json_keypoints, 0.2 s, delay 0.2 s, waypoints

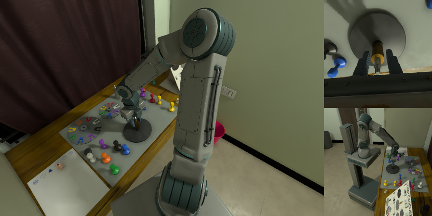R 439 -11 86, -1 -1 -100, 30 -95 0, 33. Base. Camera -10 109 698, 56 -34 -75, -52 -85 0
{"arm": {"points": [440.6, -10.2, 205.6, 431.1, 14.5, 85.6, 447.0, -36.3, 85.7]}, "base": [0.0, 0.0, 0.000]}

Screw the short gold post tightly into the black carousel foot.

{"arm": {"points": [440.3, -9.5, 205.2, 432.3, 10.0, 85.2, 444.7, -30.4, 85.3]}}
